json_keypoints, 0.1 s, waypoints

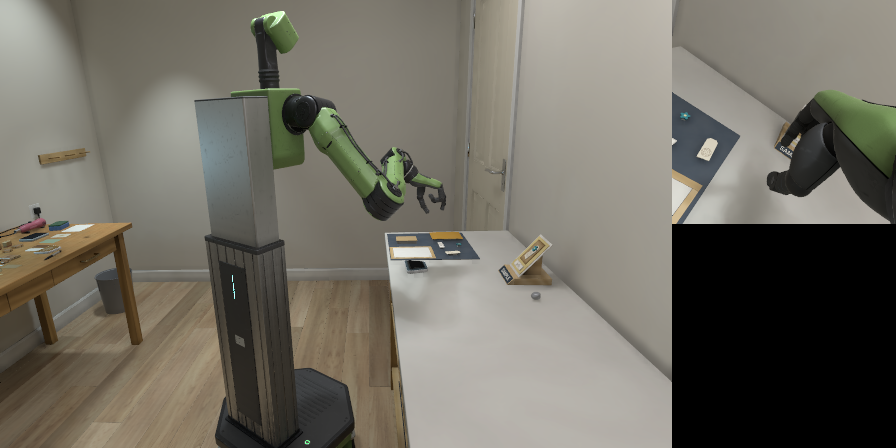R 398 -400 205, 11 -17 -98, 58 -79 20, 22, tips 15 21 124, 15 73 125, 6 44 74, -10 40 66. Base. Camera -898 -1046 561, 74 62 -27, 63 -77 -4
{"arm": {"points": [385.2, -380.2, 322.1, 386.0, -383.4, 200.4, 410.4, -416.7, 208.7], "thumb": [14.9, 21.1, 123.9], "index": [15.4, 72.8, 125.2], "middle": [6.1, 43.7, 74.0], "ring": [-10.1, 40.2, 65.9]}, "base": [0.0, 0.0, 0.000]}

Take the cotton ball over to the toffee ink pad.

{"arm": {"points": [375.6, -411.5, 296.8, 358.7, -430.3, 177.6, 385.7, -461.7, 186.2], "thumb": [14.8, 21.0, 123.9], "index": [15.3, 73.0, 125.2], "middle": [6.1, 43.7, 74.1], "ring": [-10.2, 40.2, 66.0]}, "base": [-1.2, 0.0, -0.001]}
